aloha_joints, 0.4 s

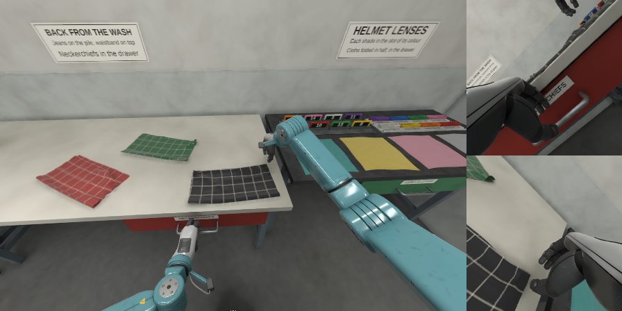R joints 58 13 -36 73 22 -76 25, 654 -145 913, 0 1 -100, 100 9 0, 32, tips 15 24 124, 21 71 125, 4 70 126. L joints 9 33 -63 112 -52 -66 88, 398 138 759, 50 3 -87, -87 -5 -50, 33, tips 15 -23 124, 21 -71 125, 4 -71 125. Torso joints 307. Base. Head 0 42. Camera 152 0 1369, 74 0 -67, 0 -100 0
[0.150, 0.580, -1.093, 1.952, -0.909, -1.159, 1.539, 0.35, 0.015, -0.023, 0.124, 0.021, -0.071, 0.125, 0.004, -0.071, 0.125, 1.015, 0.235, -0.636, 1.276, 0.392, -1.322, 0.442, 0.33, 0.015, 0.024, 0.124, 0.021, 0.071, 0.125, 0.004, 0.070, 0.126, 0.307, 0.000, 0.000, 0.000, 0.000, 0.736]

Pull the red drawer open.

[0.155, 0.570, -1.091, 1.913, -0.915, -1.138, 1.559, 0.35, 0.015, -0.023, 0.124, 0.021, -0.071, 0.125, 0.004, -0.070, 0.125, 1.015, 0.235, -0.636, 1.276, 0.392, -1.323, 0.442, 0.33, 0.015, 0.024, 0.124, 0.021, 0.070, 0.125, 0.004, 0.070, 0.126, 0.307, 0.000, 0.000, 0.000, 0.000, 0.738]
